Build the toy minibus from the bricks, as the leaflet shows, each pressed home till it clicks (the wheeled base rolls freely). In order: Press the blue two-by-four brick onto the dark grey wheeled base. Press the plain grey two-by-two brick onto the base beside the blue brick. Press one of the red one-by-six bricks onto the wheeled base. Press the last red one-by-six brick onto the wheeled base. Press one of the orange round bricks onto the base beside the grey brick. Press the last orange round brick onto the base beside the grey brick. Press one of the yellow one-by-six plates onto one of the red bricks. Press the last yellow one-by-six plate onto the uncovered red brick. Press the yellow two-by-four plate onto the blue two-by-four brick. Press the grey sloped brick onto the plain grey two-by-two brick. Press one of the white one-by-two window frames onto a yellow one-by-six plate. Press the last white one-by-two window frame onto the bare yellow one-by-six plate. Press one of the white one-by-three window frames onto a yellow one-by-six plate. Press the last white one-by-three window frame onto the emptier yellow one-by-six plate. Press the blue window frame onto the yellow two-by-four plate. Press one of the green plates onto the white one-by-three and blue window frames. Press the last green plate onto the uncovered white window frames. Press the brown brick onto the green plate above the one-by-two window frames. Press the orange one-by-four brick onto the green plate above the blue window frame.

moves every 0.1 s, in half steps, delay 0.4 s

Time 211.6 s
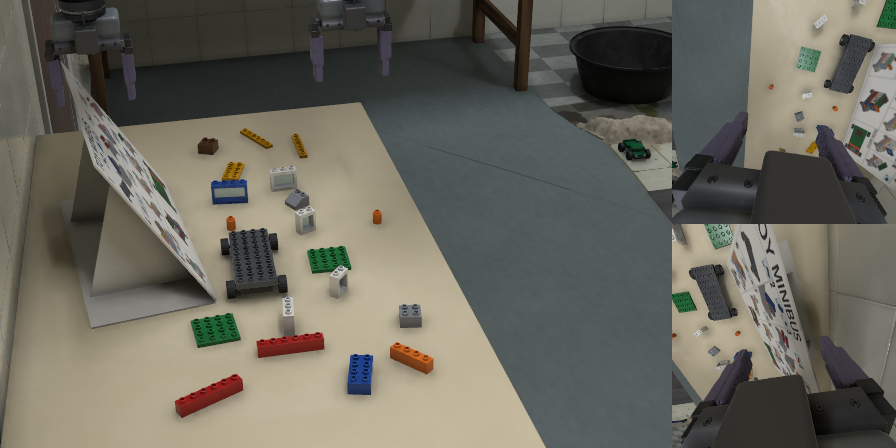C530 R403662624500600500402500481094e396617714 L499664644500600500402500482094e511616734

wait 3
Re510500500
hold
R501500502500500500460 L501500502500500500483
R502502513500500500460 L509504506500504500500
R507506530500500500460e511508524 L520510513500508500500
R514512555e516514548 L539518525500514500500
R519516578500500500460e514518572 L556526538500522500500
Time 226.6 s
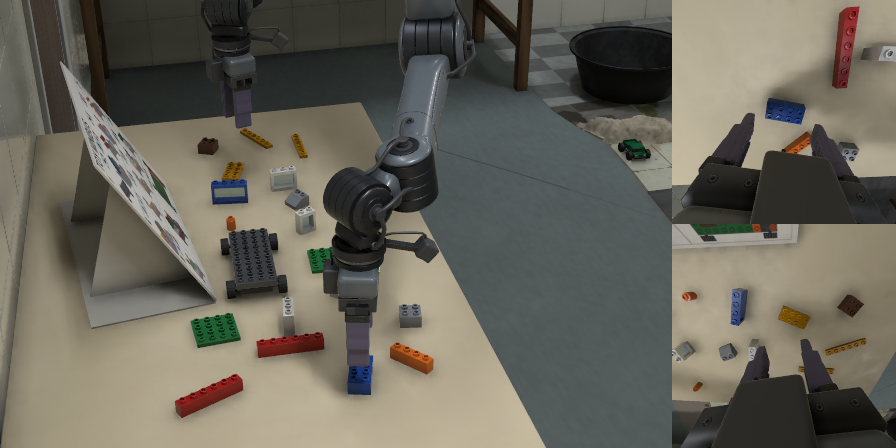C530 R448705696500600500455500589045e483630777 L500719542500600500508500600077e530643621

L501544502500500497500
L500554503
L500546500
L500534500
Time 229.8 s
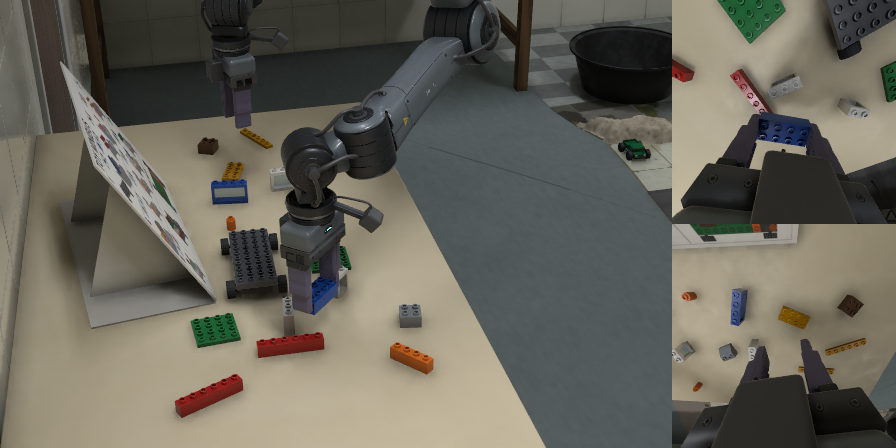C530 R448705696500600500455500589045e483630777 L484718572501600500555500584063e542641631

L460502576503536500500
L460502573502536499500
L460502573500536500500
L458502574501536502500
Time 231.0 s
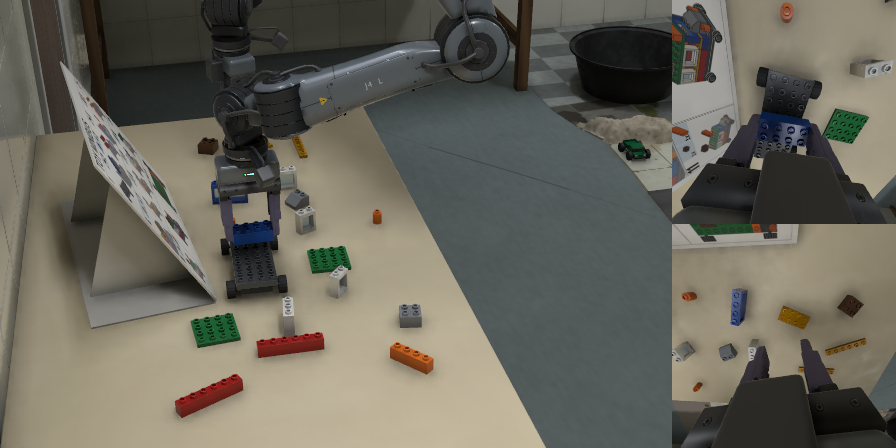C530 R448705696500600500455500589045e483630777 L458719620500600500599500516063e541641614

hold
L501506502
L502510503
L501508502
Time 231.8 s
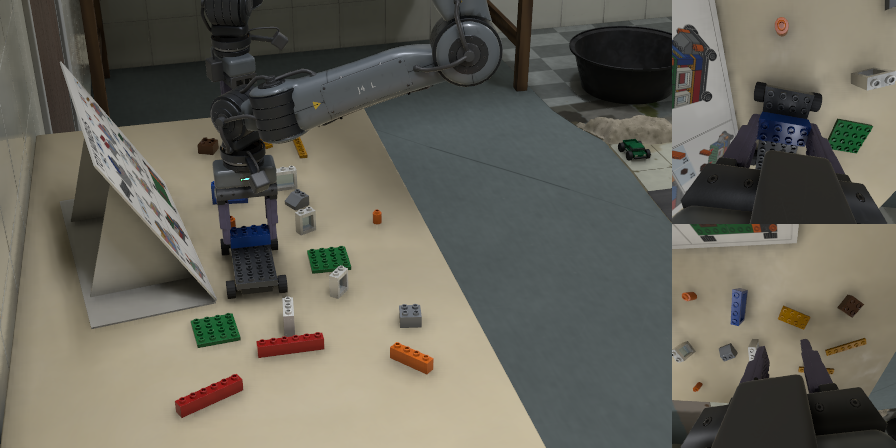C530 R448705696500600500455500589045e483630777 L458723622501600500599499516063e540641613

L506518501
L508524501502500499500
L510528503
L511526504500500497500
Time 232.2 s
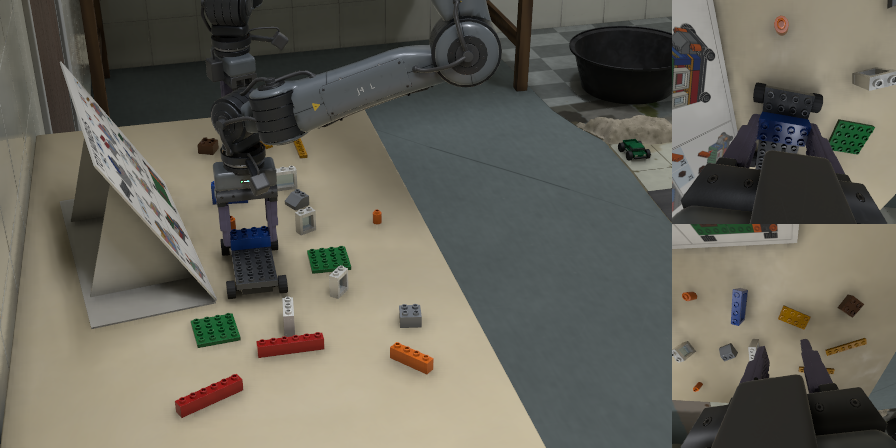C530 R448705696500600500455500589045e483630777 L458724621500600500599500516063e540641612

hold
hold
hold
L505514504502500499500
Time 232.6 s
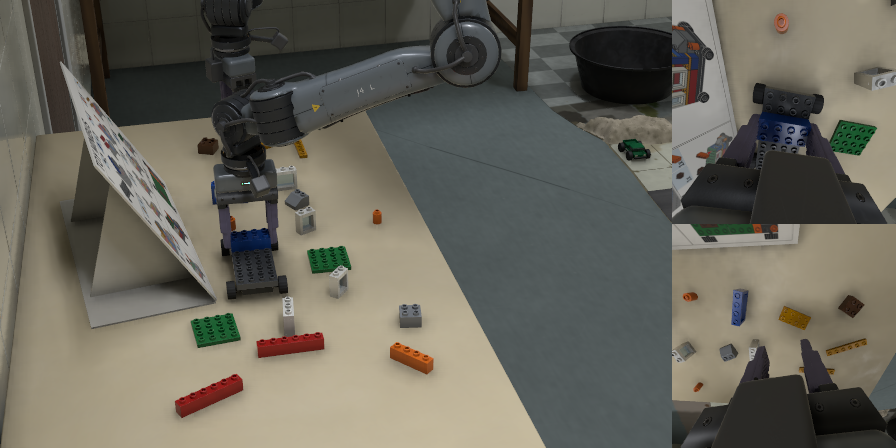C530 R448705696500600500455500589045e483630777 L458724621500600500599500516063e540640611

L501506502502500499510
L501504502500500500509
hold
hold
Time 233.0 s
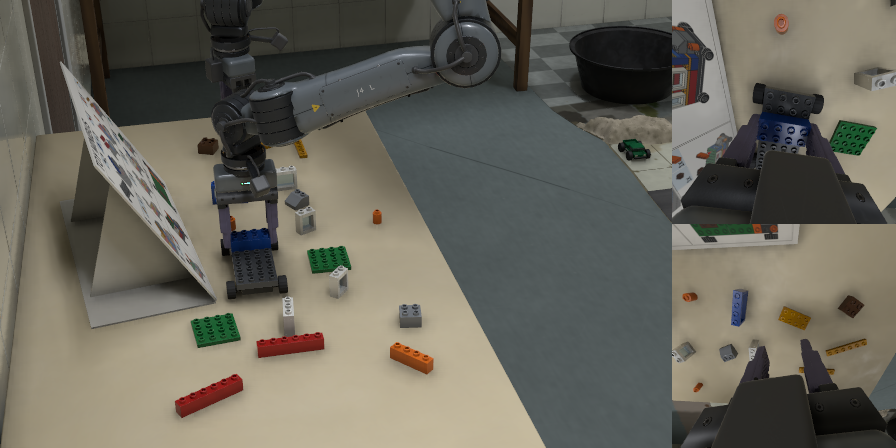C530 R448705696500600500455500589045e483630777 L458724621500600500599500516063e540640611

L500498500
L499484498
L500468500
L508452494
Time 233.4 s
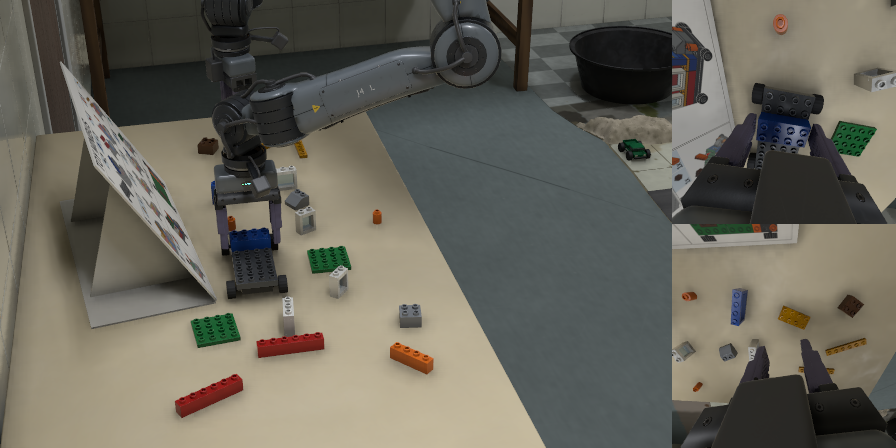C530 R448705696500600500455500589045e483630777 L458725622500600500599500516073e540641611

L524446482500502500474
L554468462500504500500
L578496444500506500500
L587510436499506498500
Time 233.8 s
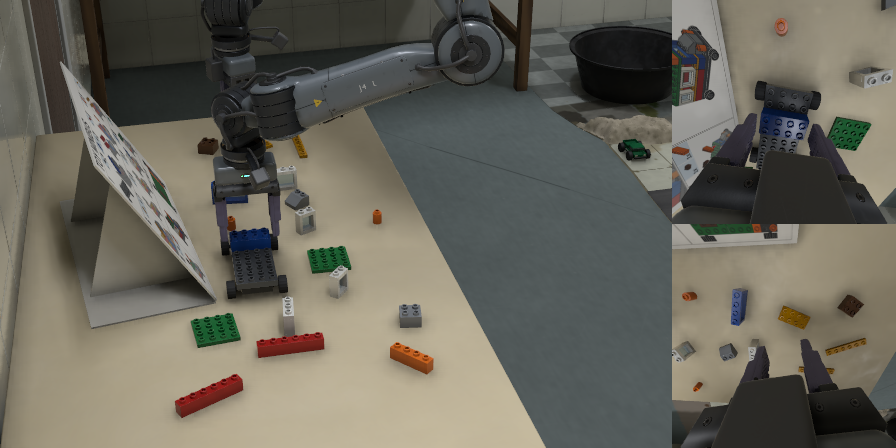C530 R448705696500600500455500589045e483630777 L458720621500600500599500516072e541641613

L587512436499506498500
L586512438500506500500e560468490
L587512436500506500500
L587512439500506500500
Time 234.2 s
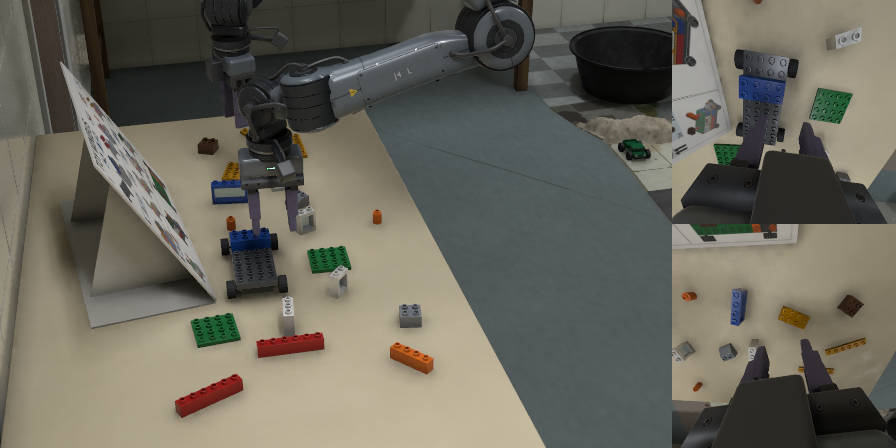C530 R448705696500600500455500589045e483630777 L471715612500600500599500512046e551638619

L586510438500506500500
L586510438500506500500e548458471
L586512438500506500500e543458475
L581510441500506500500e539460475
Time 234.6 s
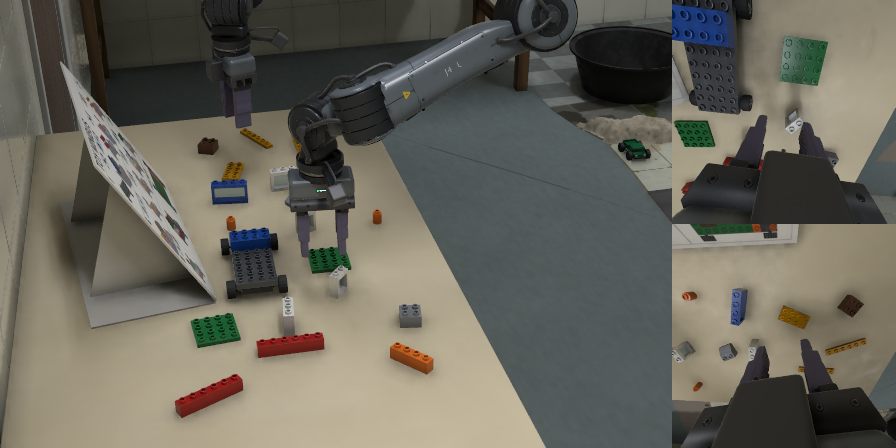C530 R448705696500600500455500589045e483630777 L490717598500600500600500508046e565631616

L571508449e532464479
L552506463500504500500e521474484
L532506479
L514502489
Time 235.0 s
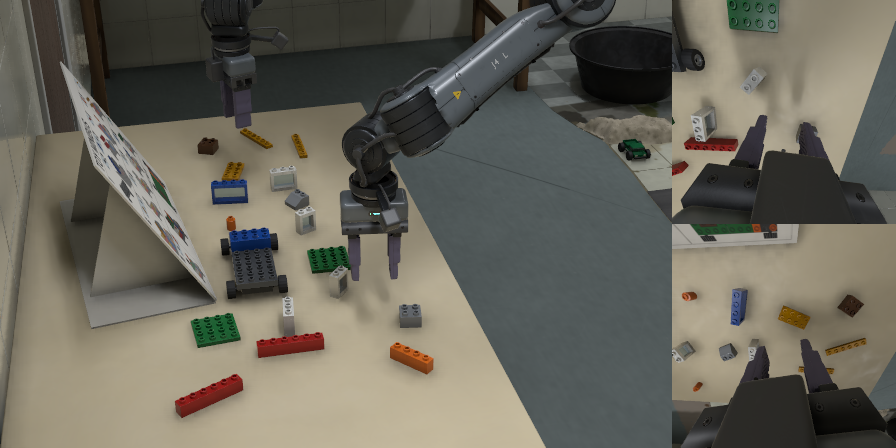C530 R448705696500600500455500589045e483630777 L509720584500600500600500503046e576621609

hold
hold
hold
hold
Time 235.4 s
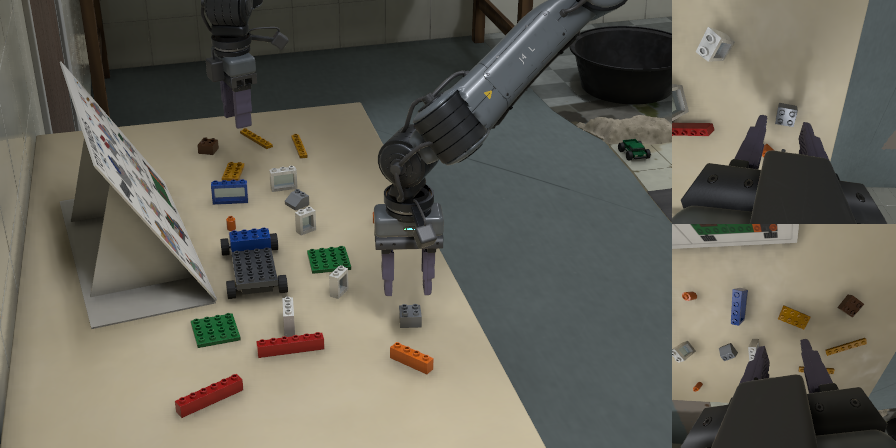C530 R448705696500600500455500589045e483630777 L519721577500600500600500500046e581615605

L500512500
L501524502
L501538502
L501546502
L500540500
L500528500
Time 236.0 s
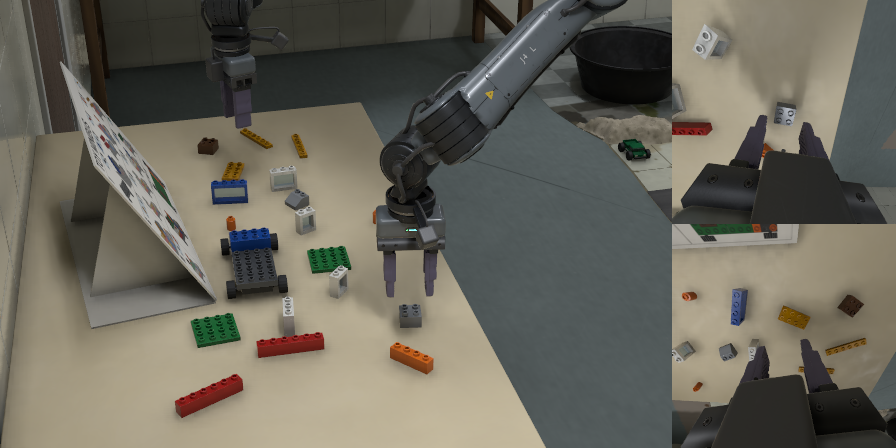C530 R448705696500600500455500589045e483630777 L519722577500600500600500501046e581615605

L500514500
hold
hold
L502500499499500498473
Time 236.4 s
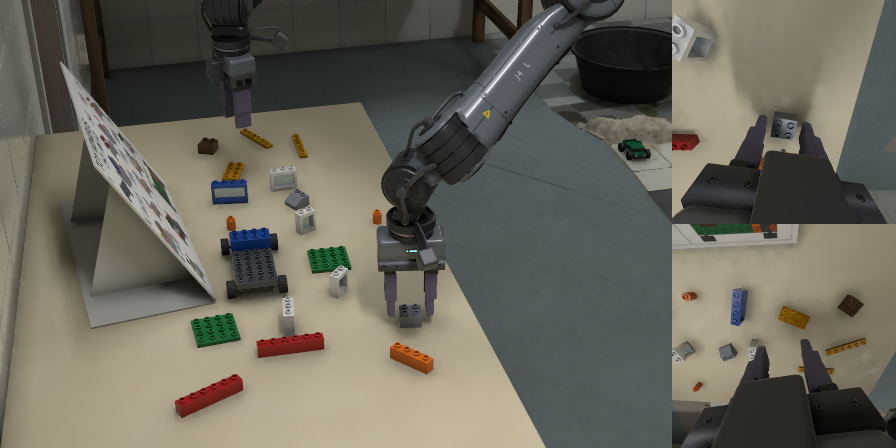C530 R448705696500600500455500589045e483630777 L519730577500600500600500501046e578618605

hold
hold
hold
hold
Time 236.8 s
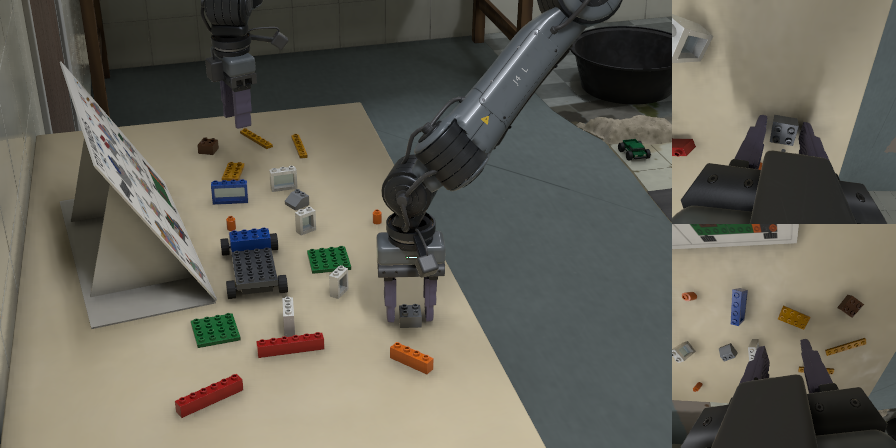C530 R448705696500600500455500589045e483630777 L519732577500600500600500501046e578619605

hold
hold
hold
L498488501
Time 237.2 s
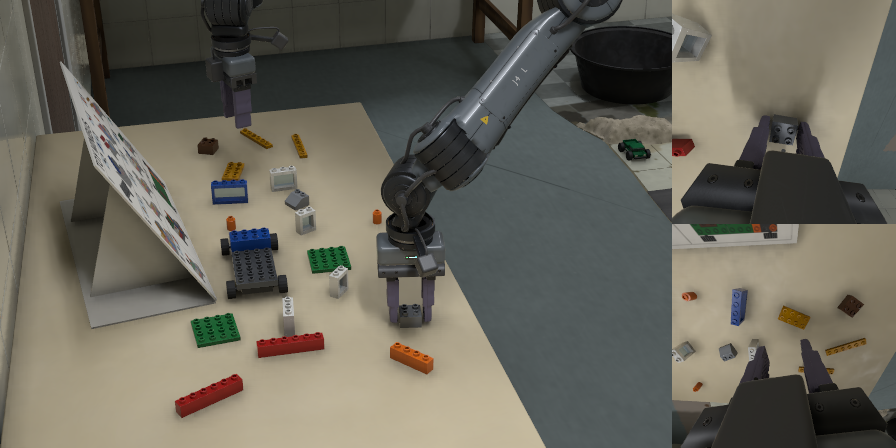C530 R448705696500600500455500589045e483630777 L519732577501600500600499501032e578619605

L497472502
L490450507e514488509
L477434520e514490515
L455442539501498502500e499506518
L435460554501494502500e481526524
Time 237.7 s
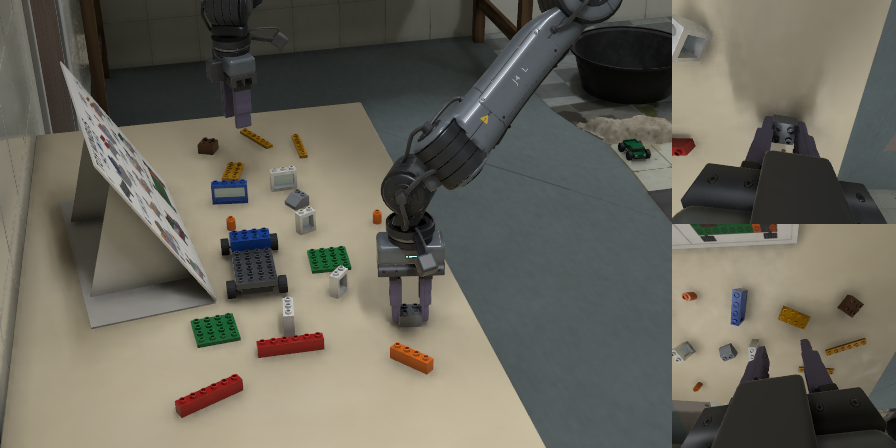C530 R448705696500600500455500589045e483630777 L519731577500600500600500501030e578618605

L423480564500494500500e466540528
L418492567500494500500e458542527
L418494567500494500500e453542528
L419496566500494500500e451540527
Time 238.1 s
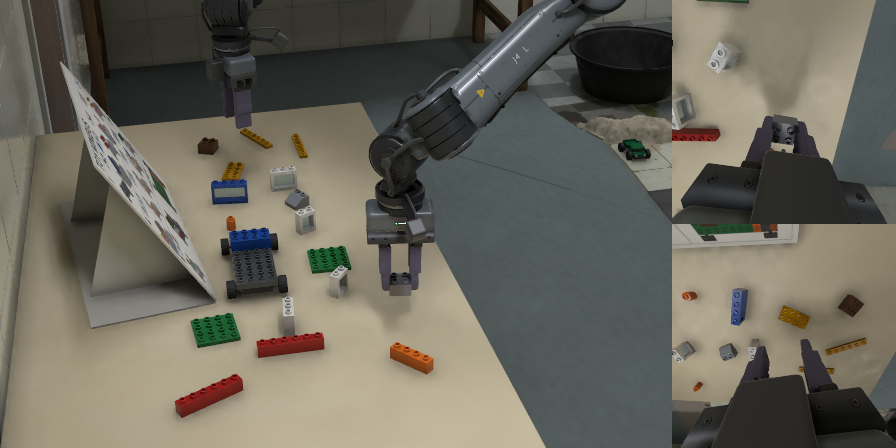C530 R448705696500600500455500589045e483630777 L514719582500600500600500501030e580617607

L421496568500494500500
L421496568500496500500
L421496565501496502500
L421496565501494502500
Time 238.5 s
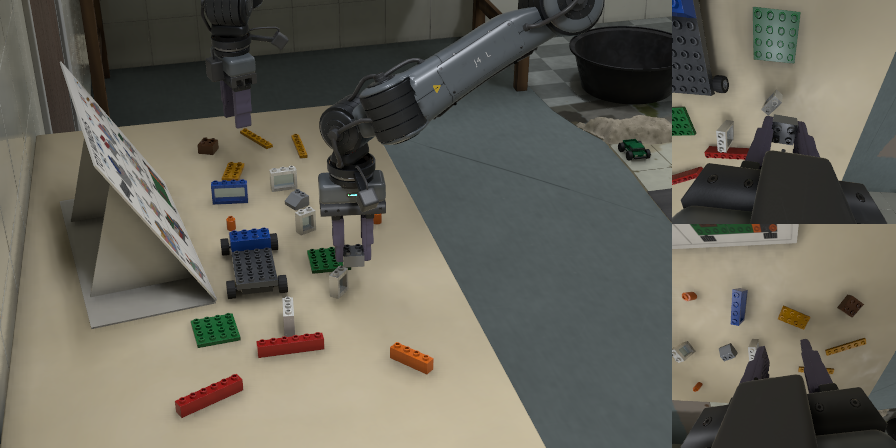C530 R448705696500600500455500589045e483630777 L497716596500600500600500506030e572626614

L421496568500494500500
L421496568500494500500
L426496561501494502500
L437498553500496500500
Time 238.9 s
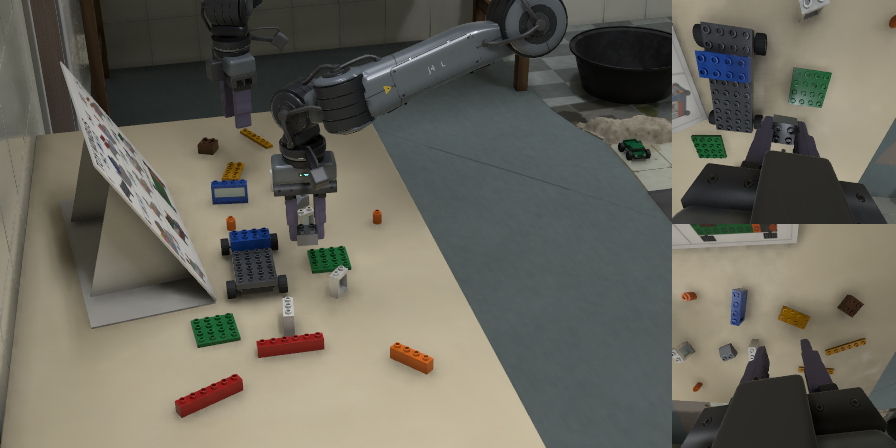C530 R448705696500600500455500589045e483630777 L479715611500600500600500510030e561634617

L458508534500498500500
L479518516
L497514502
hold
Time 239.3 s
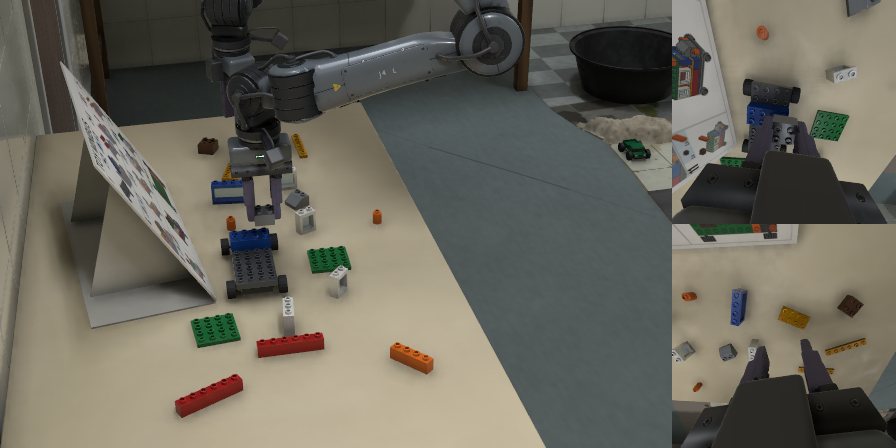C530 R448705696500600500455500589045e483630777 L462714625500600500599500515030e547639617

L501500502
hold
L500502500
L500512500
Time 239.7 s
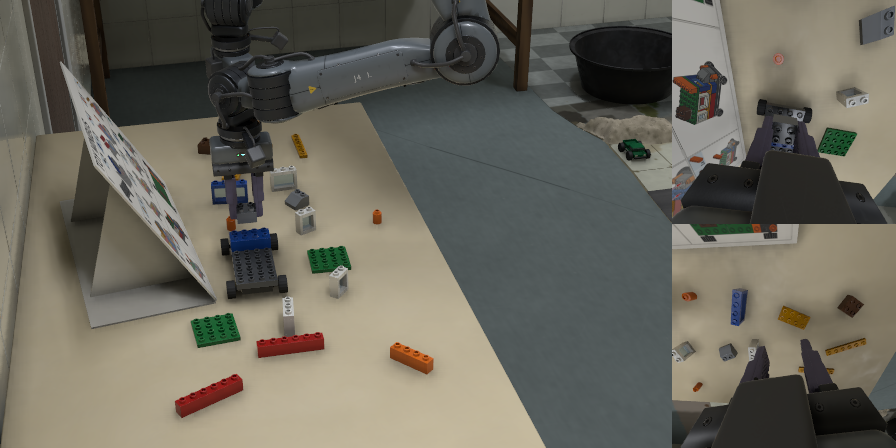C530 R448705696500600500455500589045e483630777 L456717630500600500599500516030e540641616

L502524499
L502528499
L500524497500498500500
L500516497
